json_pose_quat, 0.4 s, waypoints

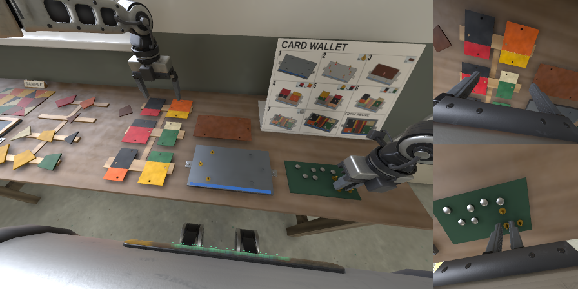R 296 -341 27, 0 0 -100, -1 -100 0, 15. L 532 240 124, 0 0 -100, -1 -100 0, 106. Base. Head 5 54. Camera 113 7 434, 59 6 -81, 10 -100 0
{"right": {"position": [0.296, -0.341, 0.027], "rotation": [0.001, -1.000, 0.007, 0.000], "gripper": 0.015}, "left": {"position": [0.532, 0.240, 0.124], "rotation": [0.001, 1.000, -0.007, -0.002], "gripper": 0.106}, "base": [0.000, 0.000, 0.000], "head": [0.095, 0.943]}

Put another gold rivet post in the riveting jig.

{"right": {"position": [0.296, -0.341, 0.023], "rotation": [0.000, -1.000, 0.007, 0.001]}, "left": {"position": [0.531, 0.240, 0.124], "rotation": [0.000, 1.000, -0.010, -0.002]}, "base": [0.000, 0.000, -0.001], "head": [0.078, 0.932]}
